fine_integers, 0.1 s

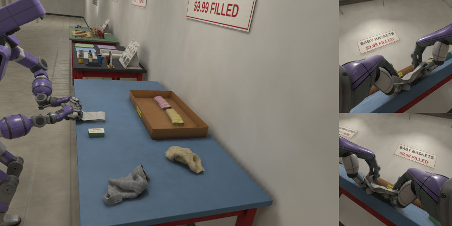R 461 -15 31, 74 37 -57, 56 15 82, 12, tips 16 36 122, 21 61 124, 4 65 124, -12 62 122. L 460 78 31, 74 -36 -57, -56 14 -82, 19, tips 15 -31 124, 21 -63 125, 4 -67 125, -12 -63 122. Base. Camera 427 -1517 694, 34 86 -37, 94 -32 12
46065,-1457,3081,14045,20034,11275,1238,1562,3553,12207,2098,6114,12418,395,6470,12439,-1245,6210,12166,46020,7790,3108,-14187,19925,-11266,1940,1527,-3066,12398,2102,-6335,12511,389,-6677,12499,-1243,-6297,12158,0,0,0

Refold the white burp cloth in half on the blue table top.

46067,-1455,3074,14046,20035,11272,0,1648,4403,11938,2098,5514,12218,395,6170,12339,-1245,6010,12166,46014,7791,3098,-14191,19924,-11265,1375,1527,-3666,12198,2102,-5935,12411,389,-6477,12399,-1243,-5997,12158,11,-3,0
